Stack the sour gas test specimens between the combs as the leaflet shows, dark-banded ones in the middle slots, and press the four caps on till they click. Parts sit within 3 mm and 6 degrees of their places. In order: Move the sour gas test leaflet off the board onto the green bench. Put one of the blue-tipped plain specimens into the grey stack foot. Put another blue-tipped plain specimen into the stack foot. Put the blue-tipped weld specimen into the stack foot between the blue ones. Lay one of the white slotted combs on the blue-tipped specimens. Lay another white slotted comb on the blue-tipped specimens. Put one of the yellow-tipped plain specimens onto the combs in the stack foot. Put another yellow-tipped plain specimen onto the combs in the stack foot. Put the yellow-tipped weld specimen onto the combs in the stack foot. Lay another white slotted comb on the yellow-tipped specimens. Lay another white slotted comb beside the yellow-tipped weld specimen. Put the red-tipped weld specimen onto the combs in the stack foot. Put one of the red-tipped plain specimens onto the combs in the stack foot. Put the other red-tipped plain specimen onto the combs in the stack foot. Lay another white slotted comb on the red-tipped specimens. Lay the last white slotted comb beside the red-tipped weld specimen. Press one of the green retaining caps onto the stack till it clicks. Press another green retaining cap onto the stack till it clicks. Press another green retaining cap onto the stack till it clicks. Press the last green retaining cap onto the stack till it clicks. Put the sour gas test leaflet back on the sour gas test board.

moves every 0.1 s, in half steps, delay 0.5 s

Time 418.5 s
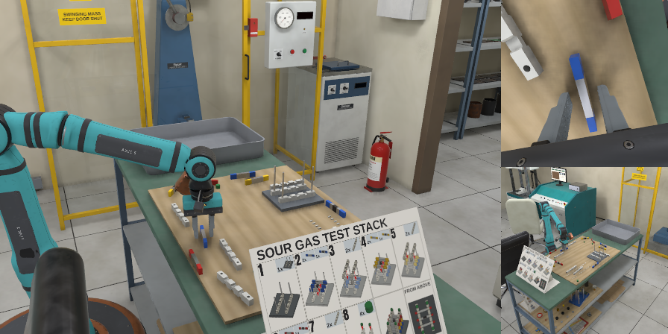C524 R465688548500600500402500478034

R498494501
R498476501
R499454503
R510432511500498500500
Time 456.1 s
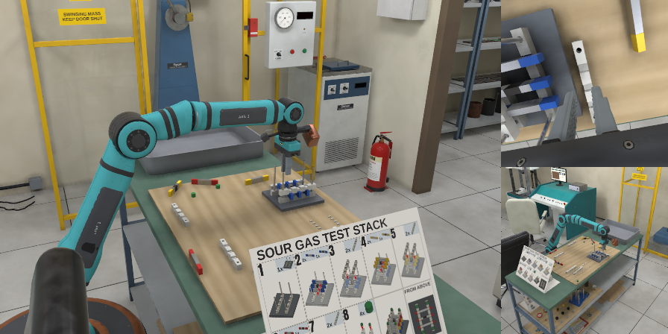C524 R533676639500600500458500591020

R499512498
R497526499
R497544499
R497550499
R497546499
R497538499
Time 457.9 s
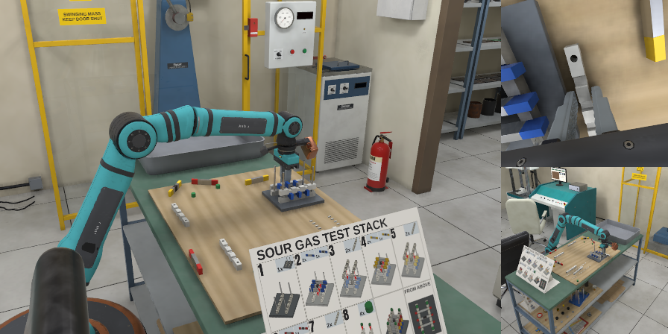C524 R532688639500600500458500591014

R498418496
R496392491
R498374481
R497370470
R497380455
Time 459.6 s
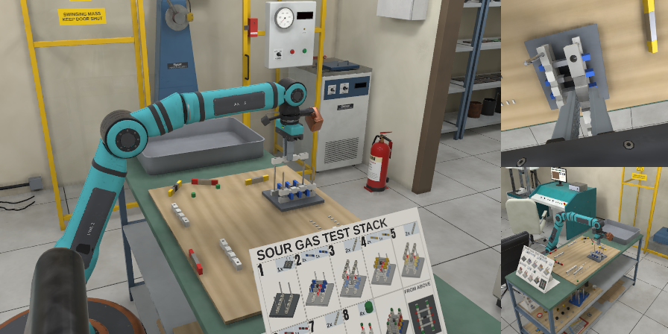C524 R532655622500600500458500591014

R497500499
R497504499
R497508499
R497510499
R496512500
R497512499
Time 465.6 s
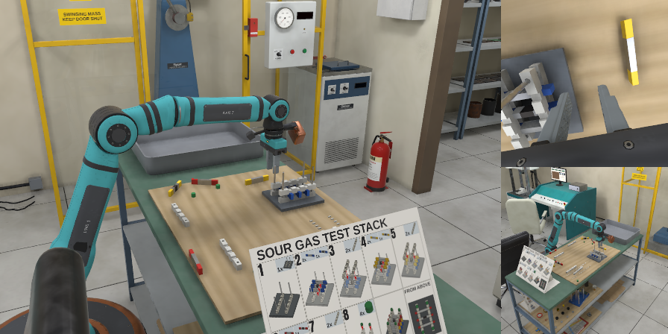C524 R518672637500600500454500589035

R491508504
R494500501500498500500
hold
hold
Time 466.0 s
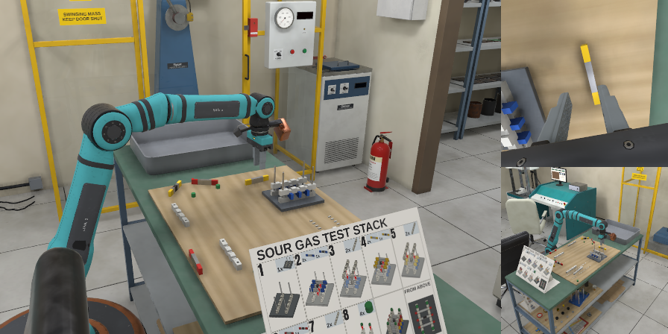C524 R508674648500600499451501587035

hold
R498512501
R496528502
R496544502
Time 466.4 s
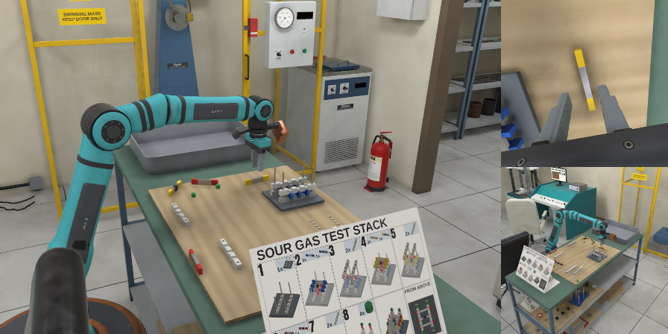C524 R507676649500600500450500587035

R496552502
R497550499
R497540499
R497526499
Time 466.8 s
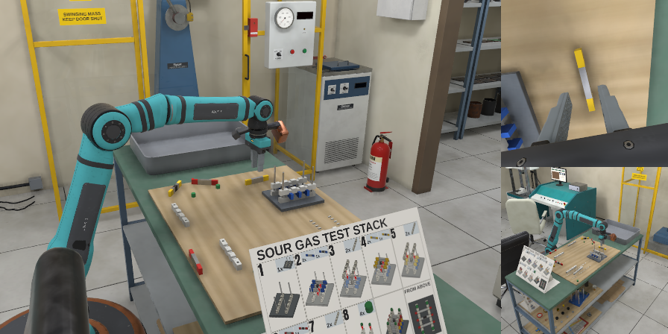C524 R507677649500600500450500587035

hold
hold
R497498499
R497496499500500500466
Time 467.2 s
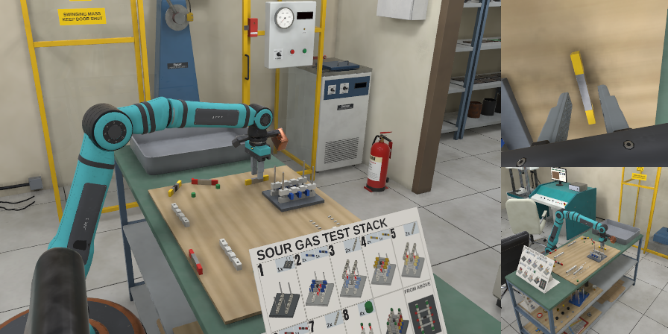C524 R507685649500600500450500587035

hold
hold
hold
R497494499
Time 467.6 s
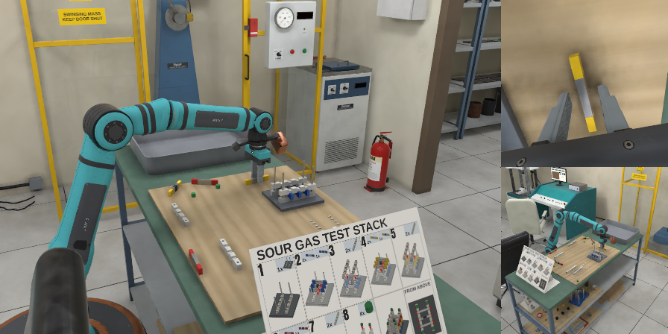C524 R507688650500600500450500587035

R497474499
R499450498500498500500
R507418492502490499500
R516398483502480499500
R527398474500468500500
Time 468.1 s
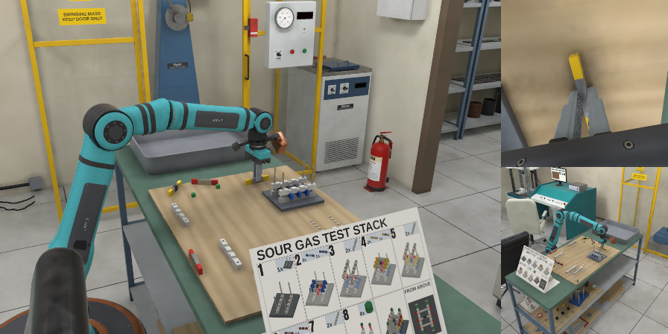C524 R507688649500600500450500587010

R536408468500458500500
R540420463500452500500
R544426462500450500500
R544426462500450500500
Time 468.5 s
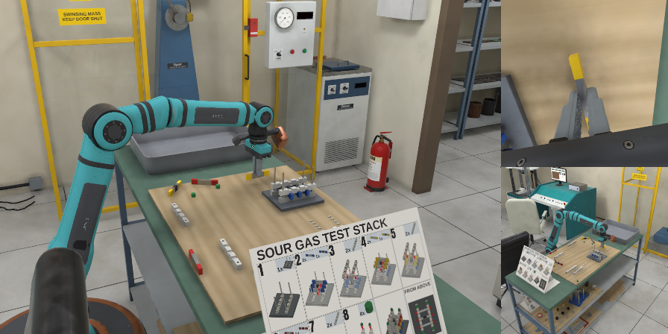C524 R507680649500600500448500585010

R544428462499450498500
R544432462500448500500
R544434462500448500500
R543440460500448500500
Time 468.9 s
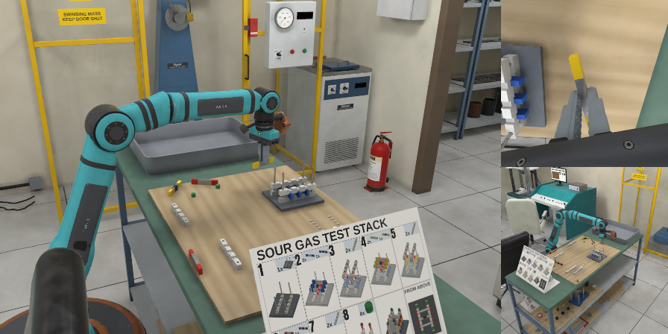C524 R513666644500600500430500572010

R543450460500450500500
R544462462499450498500
R544474462499450498500
R544488462500450500500
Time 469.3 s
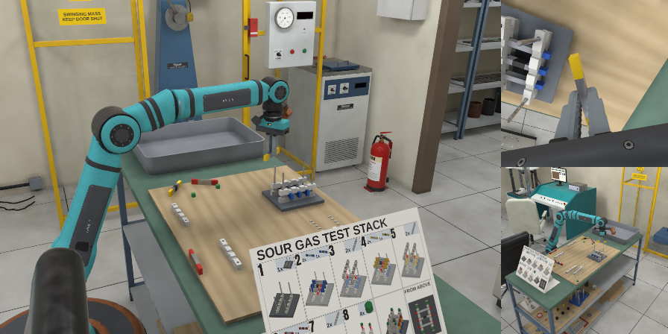C524 R520656639500600500413500550010

R544504462500448500500
R543522460500448500500
R544534462500448500500
R541548461500450500500
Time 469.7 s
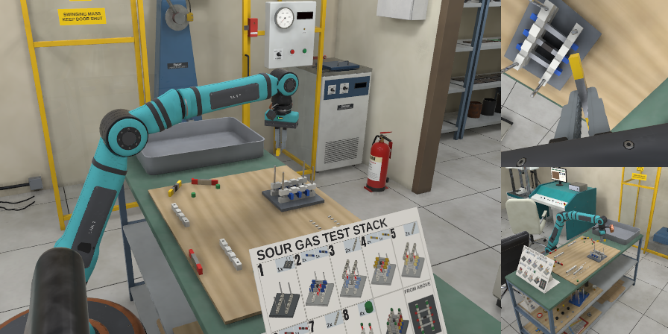C524 R528649633500600500403500524010

R544562462500450500500
R540574463499452498500
R537578467499458498500
R526574475499468498500
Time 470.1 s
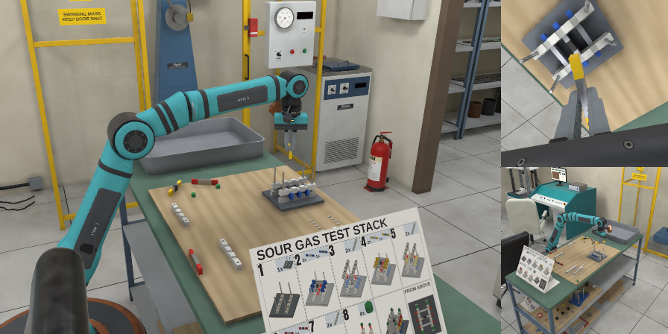C524 R535650627500600501400500496010

R515564484
R506542493
R501520497500496500500
hold
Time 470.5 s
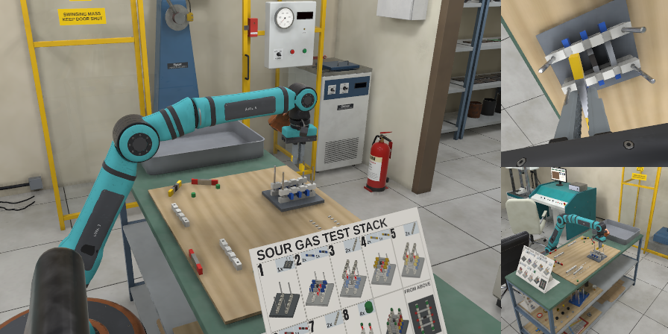C524 R542660621500600500405500469010

hold
hold
hold
R497498499
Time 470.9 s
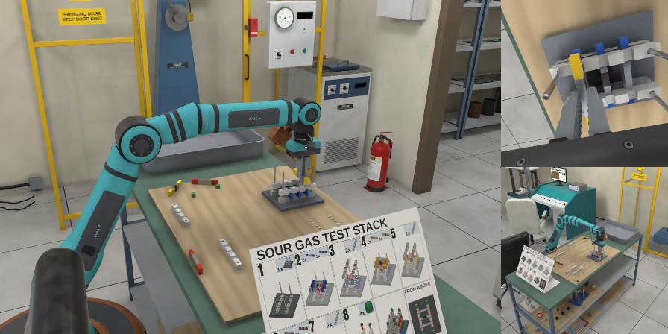C524 R545670619500600500409500459010

R496500500
R496504500
R496508500
R497510499
R497512499
R497508499
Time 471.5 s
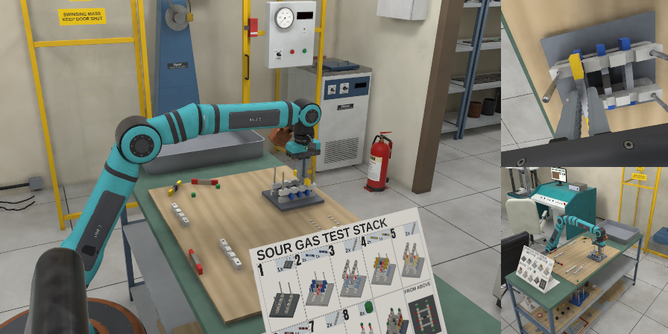C524 R545671619500600500409500458010

hold
hold
hold
R497500499500500500512
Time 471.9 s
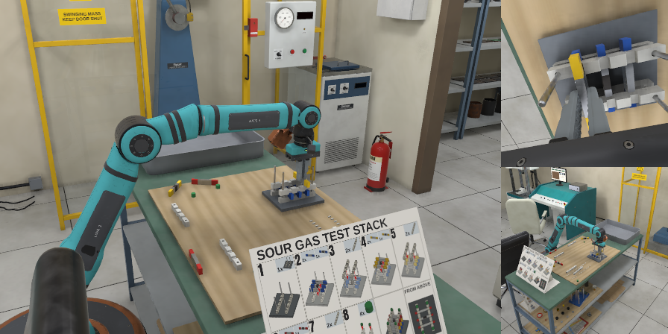C524 R545673619500600500409500458010

hold
hold
hold
R497484499
R497462499
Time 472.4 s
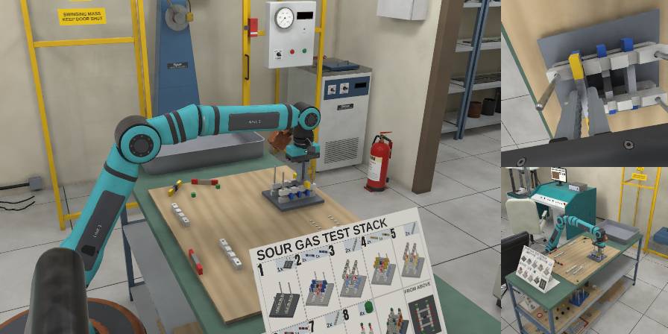C524 R545674619500600500409500458010

R497432495
R496402491500502500500
R493390475500506500513
R489396452500514500500
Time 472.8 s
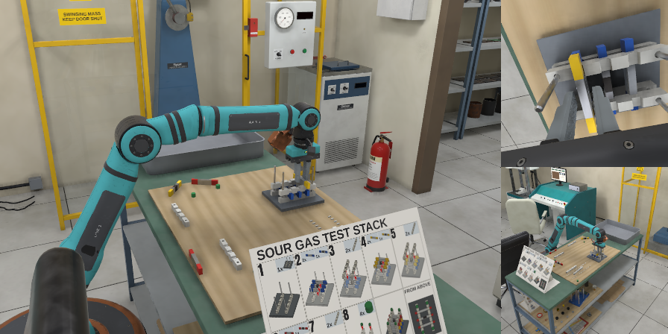C524 R545674619500600500409500458022

R484424424500522500500
R477456396500528500500
R472486376500534500500
R471506363500538500500
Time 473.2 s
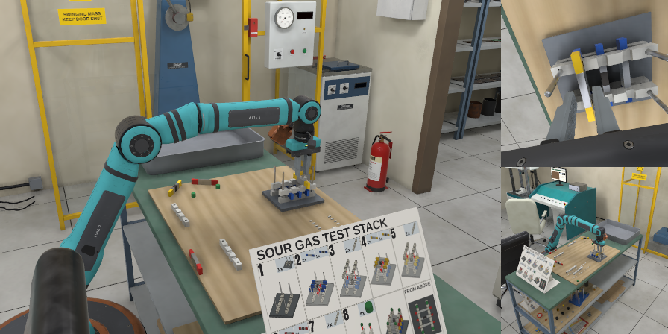C524 R545667618500600500409500458022

R468514358500540500500
R469518355500540500500
R468520353500540500500
R468520353498540501500
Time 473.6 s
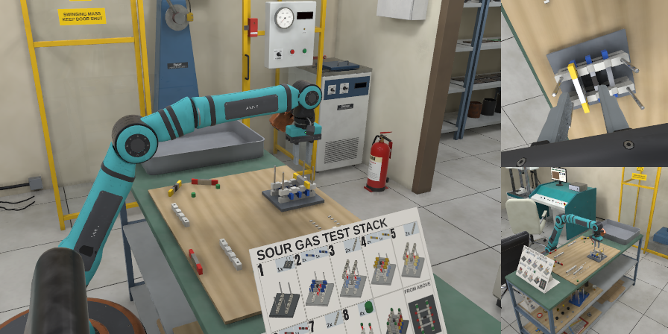C524 R543653609500600500406500467035

R468522353497540499500
R468520353497540499500
R468520353499540498500
R468520353500540500500
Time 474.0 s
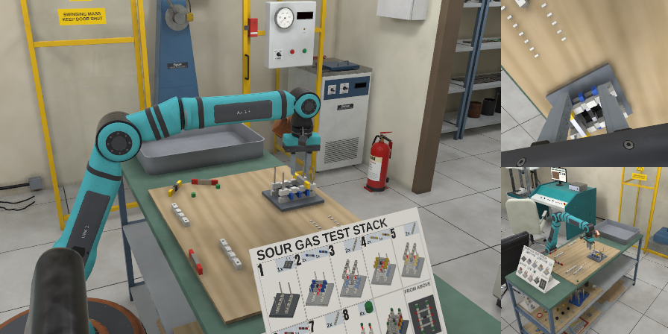C524 R539655587500600501401500487035

R469522355500540500500
R469520355498540501500
R469522355498540501500
R468520353498540501500
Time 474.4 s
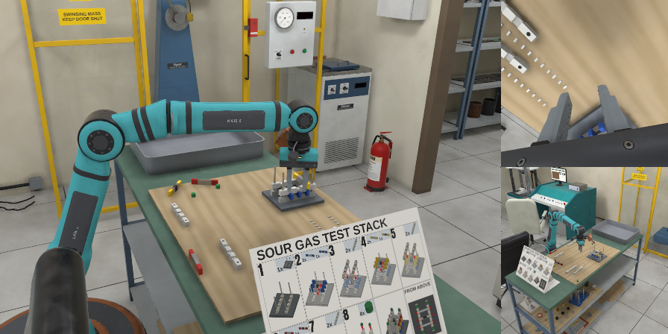C524 R535659565500600500400500509035

R468520353499540498500
R468520353499540498500
R468520353499540498500
R469522355498540501500
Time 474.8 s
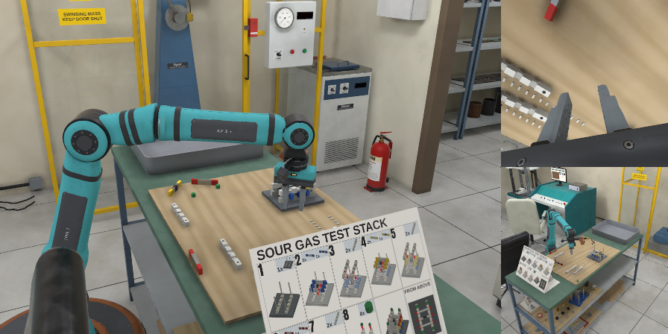C524 R530663542500600501405500531035

R471522363498538501500
R474524380498534501500
R481528407498526501500
R486536438
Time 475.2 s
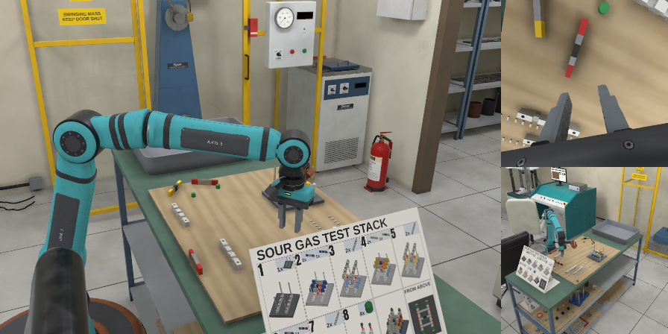C524 R526666519500600501414500551035

R493536466497508499500
R495524485499504498500
hold
R497500499
